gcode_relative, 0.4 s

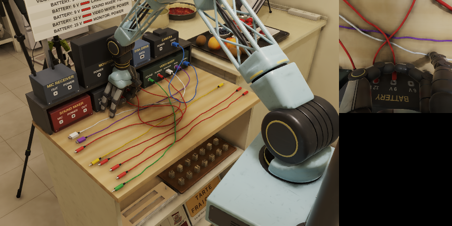R 810 -175 27, 7 -5 -100, 16 99 -4, 0, tips 0 -13 157, 30 95 176, 0 8 160, -30 96 176. Camera -56 687 832, 48 -65 -59, -81 -59 0

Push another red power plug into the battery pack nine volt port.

G91 G1 X1.1 Y-1.0 Z6.6 A-0.1 B-1.6 C1.4 S0.0
